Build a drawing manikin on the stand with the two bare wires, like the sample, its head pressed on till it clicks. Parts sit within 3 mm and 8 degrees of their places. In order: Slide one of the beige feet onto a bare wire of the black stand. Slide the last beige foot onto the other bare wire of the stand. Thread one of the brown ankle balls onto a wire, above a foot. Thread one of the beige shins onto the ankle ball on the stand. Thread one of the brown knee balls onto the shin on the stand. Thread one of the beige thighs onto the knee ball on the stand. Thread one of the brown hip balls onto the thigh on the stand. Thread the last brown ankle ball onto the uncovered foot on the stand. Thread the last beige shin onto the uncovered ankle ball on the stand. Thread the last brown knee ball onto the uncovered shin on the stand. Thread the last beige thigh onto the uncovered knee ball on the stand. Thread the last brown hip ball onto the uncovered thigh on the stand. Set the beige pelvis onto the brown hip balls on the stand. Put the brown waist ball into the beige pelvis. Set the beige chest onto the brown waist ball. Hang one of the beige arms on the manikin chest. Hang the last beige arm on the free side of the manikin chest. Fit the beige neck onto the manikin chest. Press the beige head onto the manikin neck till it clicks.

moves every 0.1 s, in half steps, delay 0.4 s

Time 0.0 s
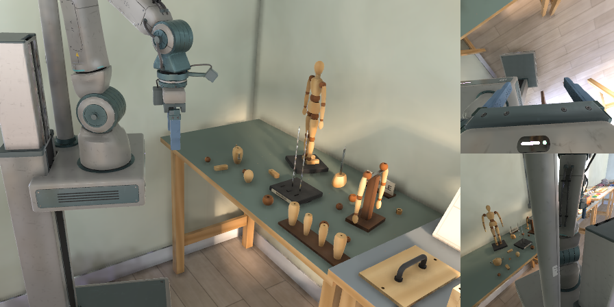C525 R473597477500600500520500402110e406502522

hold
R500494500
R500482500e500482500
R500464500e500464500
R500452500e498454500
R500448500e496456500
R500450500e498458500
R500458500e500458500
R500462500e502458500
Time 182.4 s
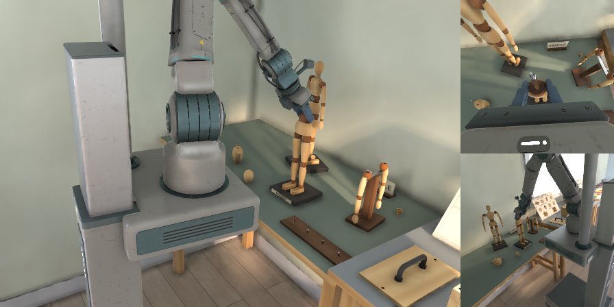C525 R565609559550579535556500417035e481497517

hold
R484478489
R467460483500498500521
R444458495500490500500
R431476521500480500500
R428508555500470500500e471504500
R434534576500464500500e465528552
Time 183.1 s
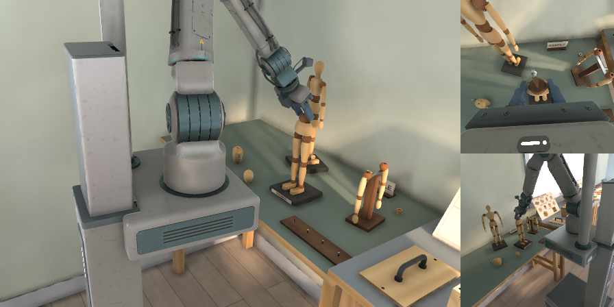C525 R563606558550579535556500417042e480496514

R438548587500462500500e464542576
R438550587500460500500e466548577
R439554582500460500500e469554575
R444558578500460500500e473558574
R446562575502462500500e477564573
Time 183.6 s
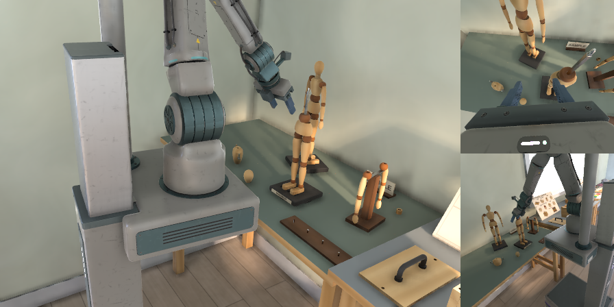C525 R546606569541579545574500433063e474493508

R447568569502462500500e482568572
R449574563500460500500
R453580560500460500500
R456584556502462500500
R457588553502462500500
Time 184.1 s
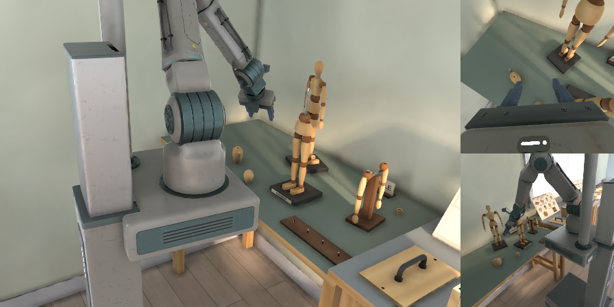C525 R531622591523579557593500463063e466508528

R459592551500464500500
R466590548500466500500
R476576540500478500500
R486556528500488500500
R493530515
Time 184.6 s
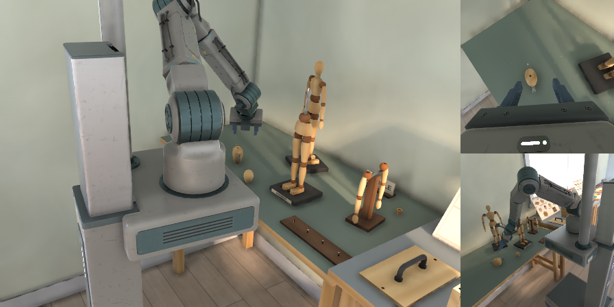C525 R519644606501579562600500498063e465529546

hold
hold
hold
hold
hold
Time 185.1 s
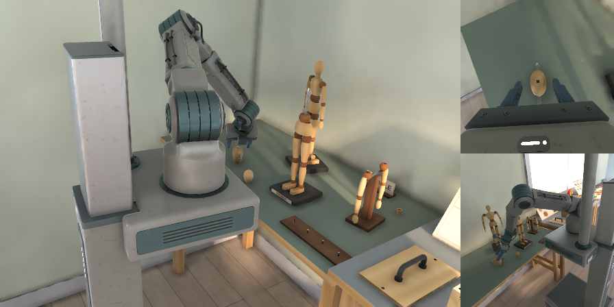C525 R514659614492579561599500512063e467546554

hold
R500520508502502500500
R498540518
R498548522500502500500
R498542520
R500526510
hold
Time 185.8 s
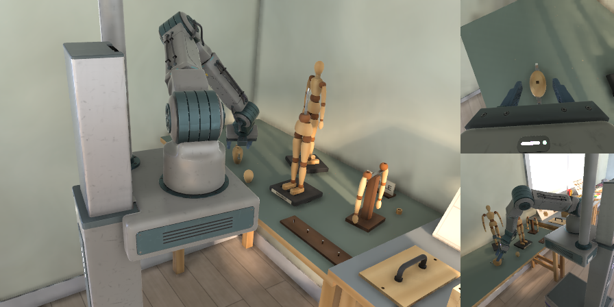C525 R514662615493579561599500511063e467547555

hold
R498498498500500500467
hold
R500500500
hold
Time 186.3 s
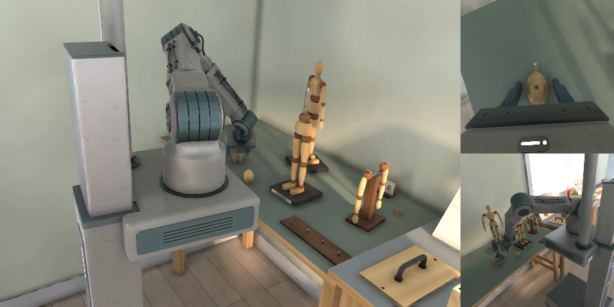C525 R514669618493579561599500511063e468555558

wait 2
R502472498
R505442495500498498500
R514416482500494498500
R524406470500490500500
R532398464500488502500
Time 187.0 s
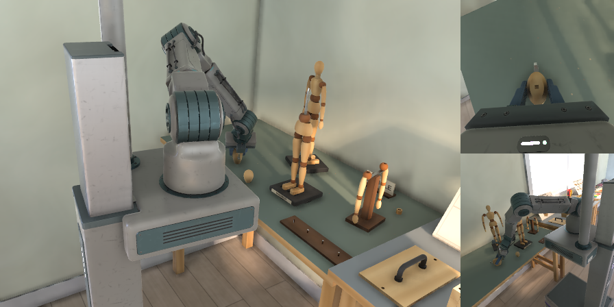C525 R514669618493579561599500511039e468555558

R532396462500486502500e521422465
R532398462500486500500
R530400461500486500500
R535400458500488500500
R537402456500488500500
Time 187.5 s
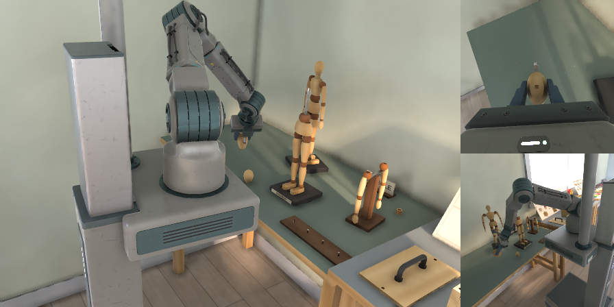C525 R518648613490579561599500517039e471537552

R540404455500486500500e523442456
R542408451498486500500
R543410447498486500500
R546412444500486500500
R548418442500486500500e531462459
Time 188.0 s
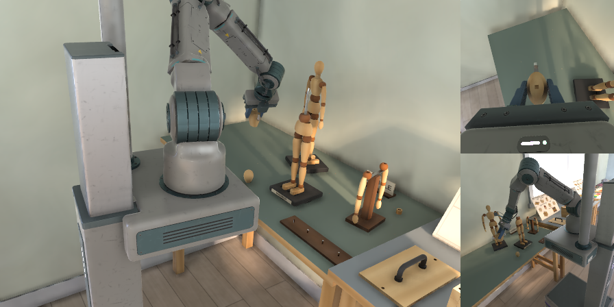C525 R527622603483578560596500528039e477518540

R553422441500488500500e529470465
R553424439500488500500e533474466
R556424436500486502500e537476467
R556426434500486500500e539480469
R556430434500488500500e538482471
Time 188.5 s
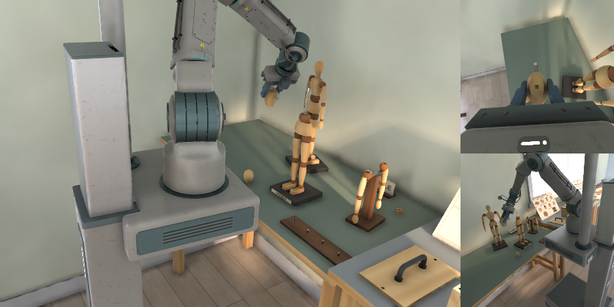C525 R539598588476579557591499540039e484505528

R554430435500488500500e538486473
R553436437500488500500e539492479
R542464453500490500500
R527496469500494500500
R511508486500496500500
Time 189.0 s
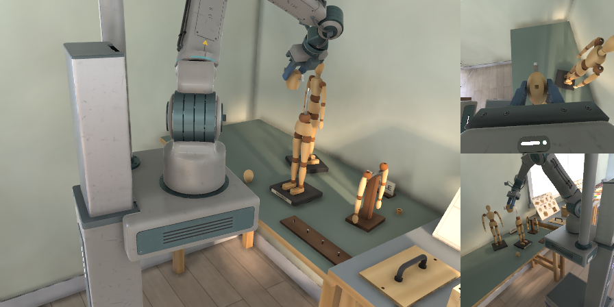C525 R553578572469579553586499551039e493499519

hold
R500500500
hold
hold
hold
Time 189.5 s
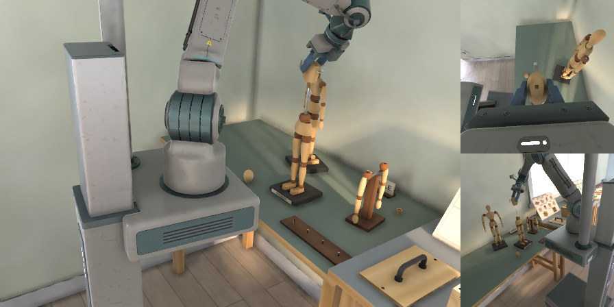C525 R562571561465579551582500557039e500498516

hold
R500500500
R500504500
R500508500
R500510500
R500510498
R500512498
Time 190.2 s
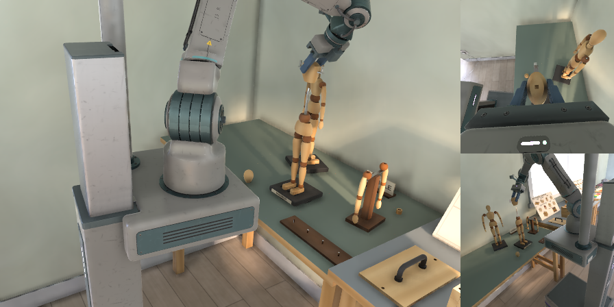C525 R562571561465579551582499557039e500498516

R500512500
R500512502
R500512500
R500512500
R500510500
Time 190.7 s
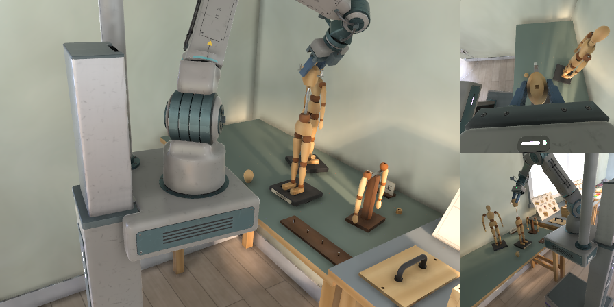C525 R562574560465579551582500557039e501499517

R500510500
R500510498e502508511
R500512498
R500512500
R500510500
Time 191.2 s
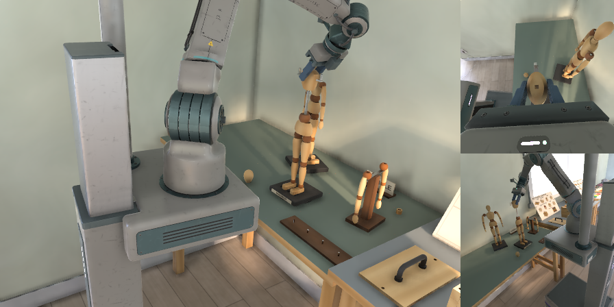C525 R562577561465579551582499557039e502500518

R500506500
hold
hold
hold
R500526500
